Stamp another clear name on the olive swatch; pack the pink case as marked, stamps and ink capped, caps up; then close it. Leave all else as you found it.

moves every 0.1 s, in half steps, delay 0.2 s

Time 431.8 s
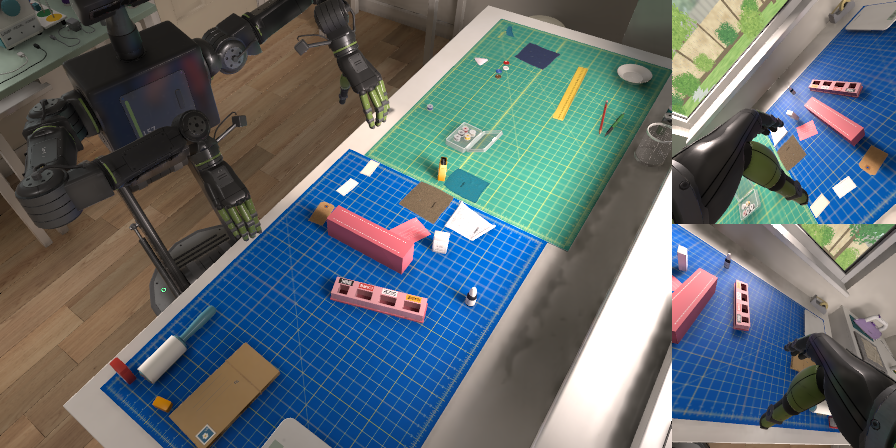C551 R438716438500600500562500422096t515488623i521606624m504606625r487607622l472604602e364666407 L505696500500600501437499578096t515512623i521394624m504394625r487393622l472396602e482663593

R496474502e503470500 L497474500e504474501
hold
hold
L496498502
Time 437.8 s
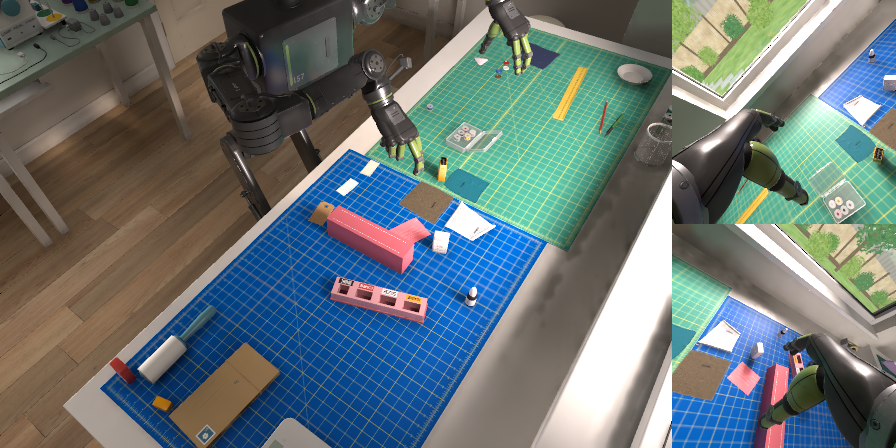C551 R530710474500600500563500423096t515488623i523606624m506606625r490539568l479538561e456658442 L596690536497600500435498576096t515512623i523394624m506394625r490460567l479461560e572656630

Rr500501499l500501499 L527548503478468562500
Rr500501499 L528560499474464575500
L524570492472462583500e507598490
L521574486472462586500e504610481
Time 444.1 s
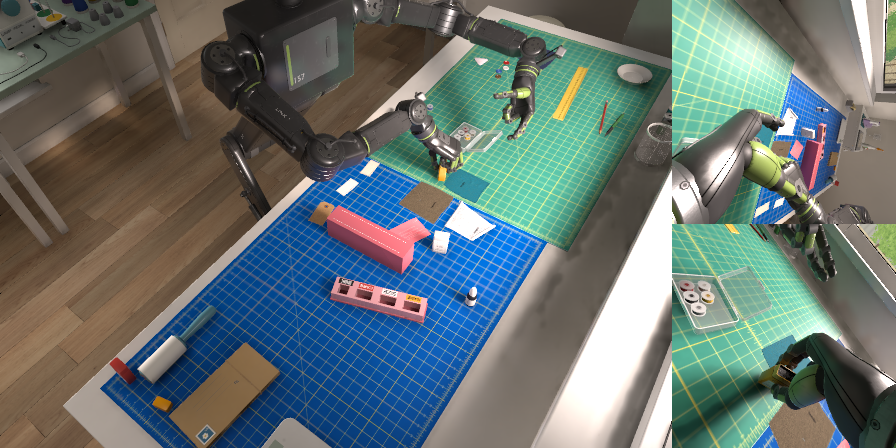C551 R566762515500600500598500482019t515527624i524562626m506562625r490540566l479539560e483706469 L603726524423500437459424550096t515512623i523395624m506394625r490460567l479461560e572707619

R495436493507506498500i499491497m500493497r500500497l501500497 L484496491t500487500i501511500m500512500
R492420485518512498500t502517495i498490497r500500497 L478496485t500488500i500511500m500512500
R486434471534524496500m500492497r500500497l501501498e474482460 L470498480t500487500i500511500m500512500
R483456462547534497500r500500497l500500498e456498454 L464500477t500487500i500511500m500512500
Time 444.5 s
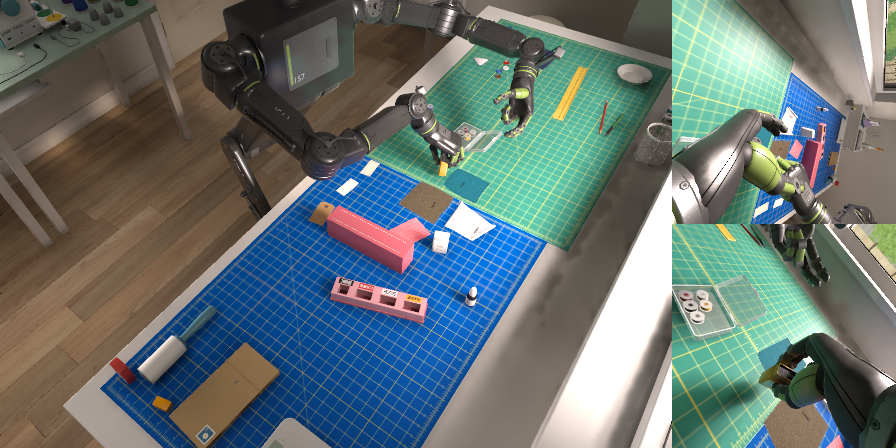C551 R566755515500600502598500480016t515531624i524561626m506563625r490540564l479539557e483703467 L602726523423500437459424550074t515498624i524411626m506408625r490460567l479461560e572707619

R480468457554538495500i499490497r500500497l500500498e445518457 L459500473t500489500i500506500m500512500
R479474458555538494500 L456498470t500497500i500506500m500505500
R480478460554538495500r500501497l500501498 L456500470t500498500m500504500
R480478460554538495500 L456500470t500501500i500501500m500501500
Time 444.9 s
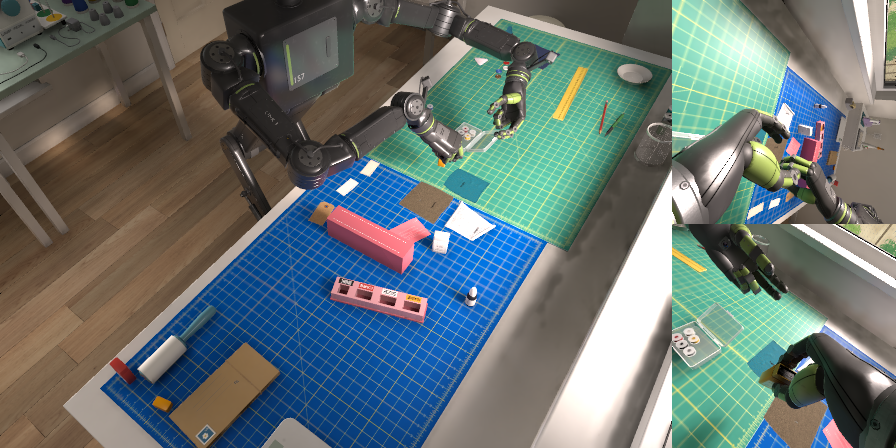C551 R563743508507594532591506460016t515531624i523561626m507562625r490540560l479540555e474702458 L595726518422500437459424550044t515483624i524424626m506423625r490460567l479461560e571708620

R479478461554538495500 L456498470t500491499i499505499m500506499r500500498l500499498
R479478461554538495500t503517495r499501499l500501498 L455498469t500497500i500501500m500501500r500500499l500500499
R479478461554538495500 L456498470t500490498i500506499m500505499r500500499l500500499
R479480461554538495500 L456498470t500502500i500498500m500498500r500500501l500500501
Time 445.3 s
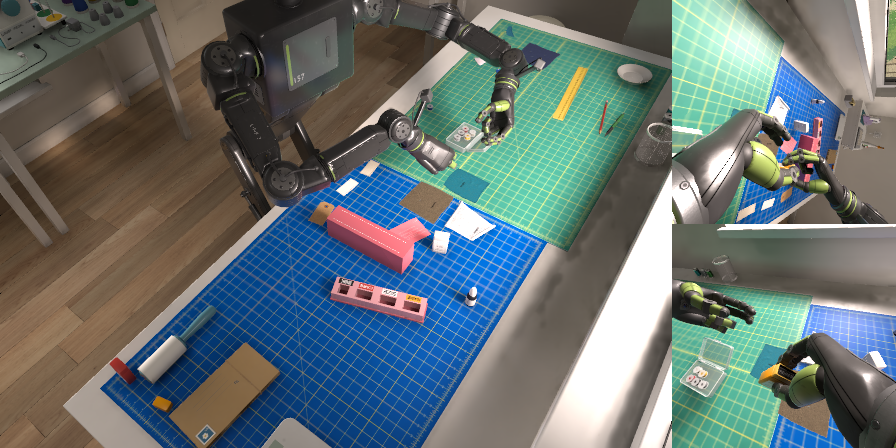C551 R559738500527571565575526440016t515531624i524561626m507562625r491541557l479541553e456713452 L584727511422500437459424550034t515478624i523429625m506429625r490460566l479461559e570710619

R479480464554538495500m499493497r500501499 L456498470i500498500
R479480467555538494500 L456498470
R479480467552538494500 L461498472
R479480467552538494500 L462498473
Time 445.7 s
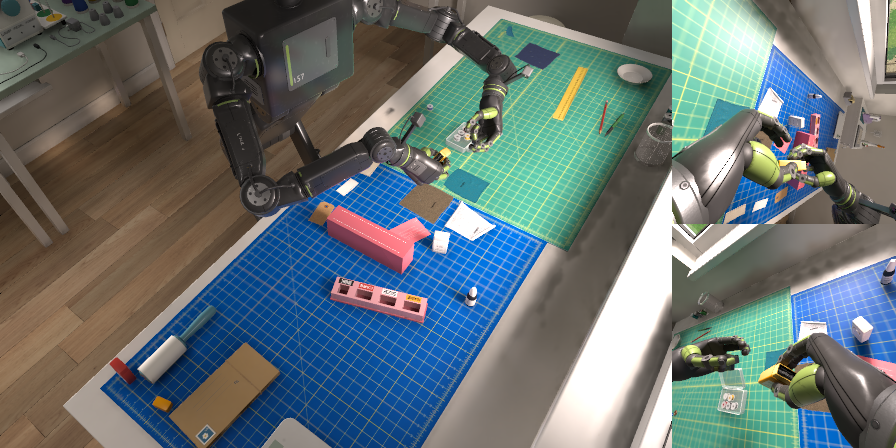C551 R556733493547544576561546435016t515530624i524561626m507562625r490542557l478541551e446719452 L577727505423500437459424550033t515477624i523429625m506428625r490460566l479461559e570712617

R481482471549534494500 L469498477
R482482475545530496500 L475498483
R487486482532522497500 L483498489
R491492489518514498500 L490498493
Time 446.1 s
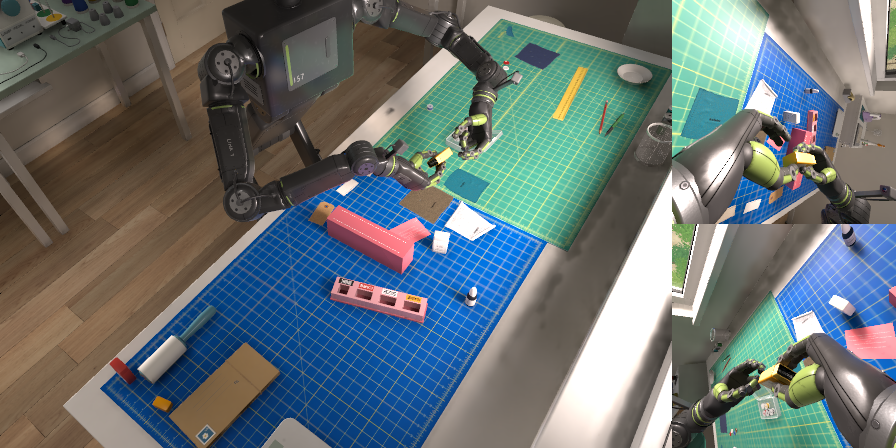C551 R553728486569513571546568443016t515530624i524561626m506562625r490542556l478541551e435727456 L569727499423500437459424550036t515478624i524428625m506427625r490460566l478461560e570714615

R496496496507506498500 L494498497
hold
hold
R496498502500500500500
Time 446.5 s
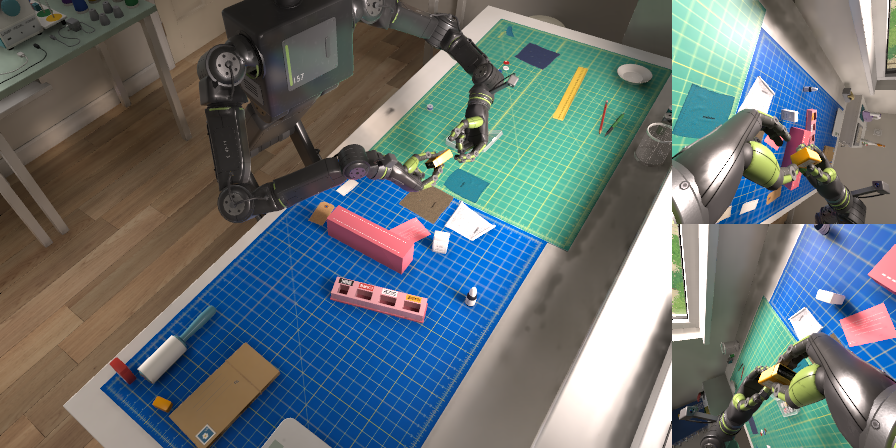C551 R552726483577500563541576450016t515530624i524561626m506562625r490542556l478541551e432730459 L567727497423500437459424550036t515478624i524428625m506427625r490460566l478461560e570714613

hold
R497498500 L491498495
L481496485499498499500
L471496478496498499500
L465496473496498496500
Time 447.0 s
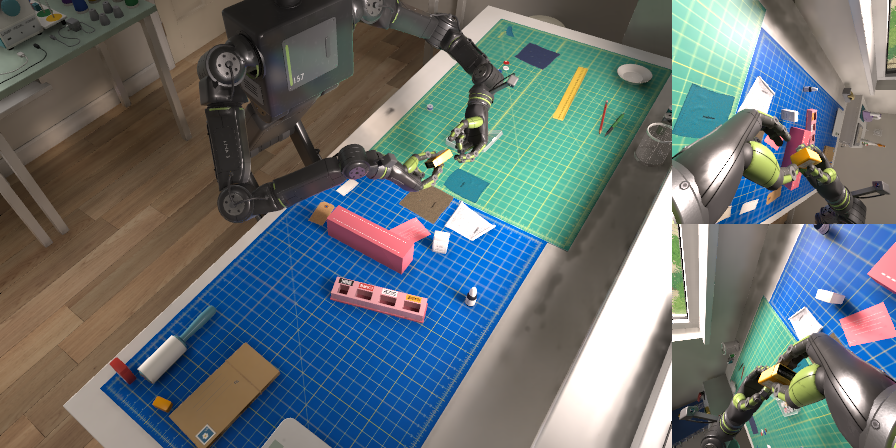C551 R552726483577500563541576450016t515530624i524561626m506562625r490542556l478541551e432730459 L567727497423500437459424550036t515478624i524428625m506427625r490460566l478461560e570715613

L465498473t500496500i500504500m500504500
L469496477
L480498487t500496500i500505500m500504500
L490498493t500497500i500504500m500504500
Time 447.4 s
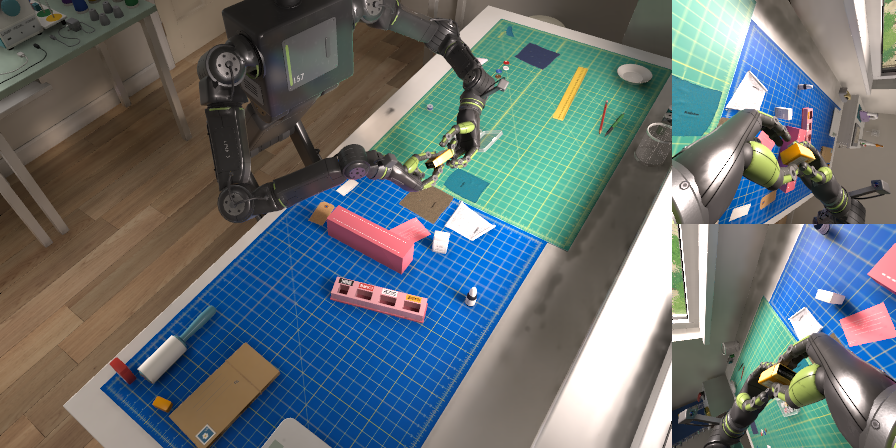C551 R552726483577500563541576450016t515530624i524561626m506562625r490542556l478541551e432730459 L560727491423500436457426551035t515478624i524428625m506428625r490460566l478461560e570717610

L496498499t500497500i500504500m500504500
Lt500497500i500505500m500504500
Lt500497500i500505500m500504500
Lt500497500i500505500m500504500
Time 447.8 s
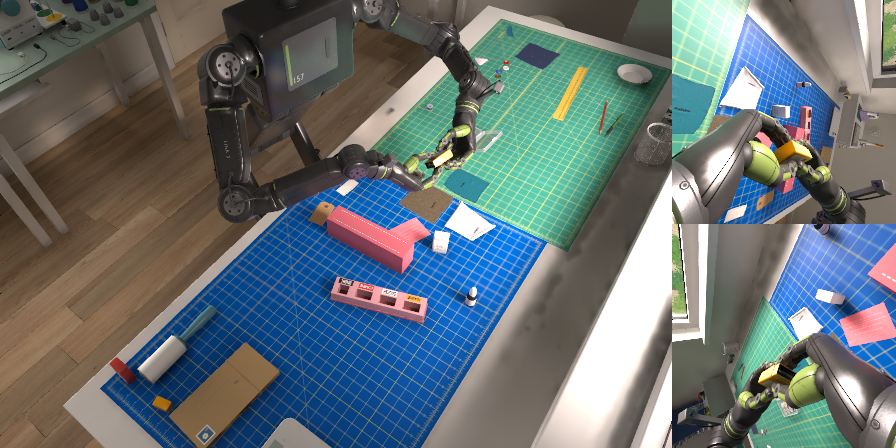C551 R552726483577500563541576450016t515530624i524561626m506562625r490542556l478541551e432730459 L558727490423500436457426551024t515473624i524434625m506434625r490460566l478461560e570718608

Lt500499500i500501500m500504500
Rt502509498i499495499m500496499 Lt500501500i500499500m500502500
Rt500501500i500500501m500499500 Lt500493499i499504499m500502499r500500499l500500499
R496498499t500498500i500502500m500502500 Lt501485496i499508498m500505498r500500497l501500497
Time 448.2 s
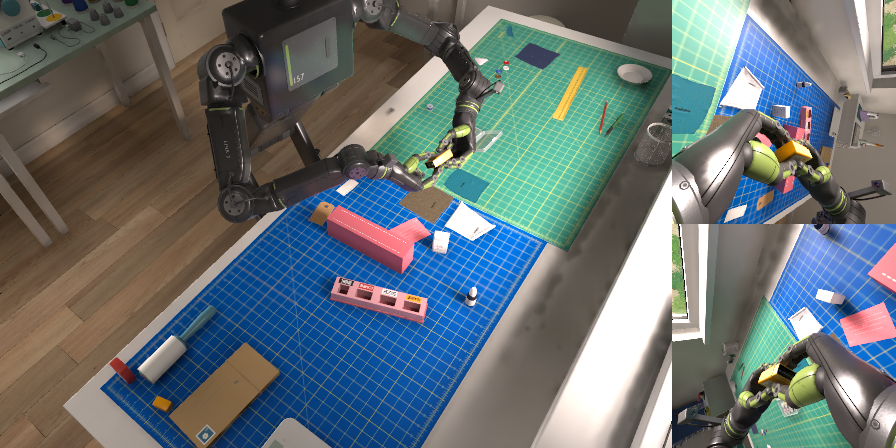C551 R552726483577500563541576450016t515530624i524561626m506562625r490542556l478541551e432730459 L558727490423500436457426551019t515472624i524438626m506438625r490460566l478461560e570718608

Rt500496500i500504500m500504500 Lt502479493i499511496m500508496
R487496493t500491500i500512499m500510500r500499502l500499501 L503498506r500500497l501499497
R475498483i500510499r500497503l501497503 L515498516i498511496m499510496r500500497l501500498
R458498466499500501500t500496500i500506499m500505500r500499506l500498505 L519500521504504487500r500500497l500500498
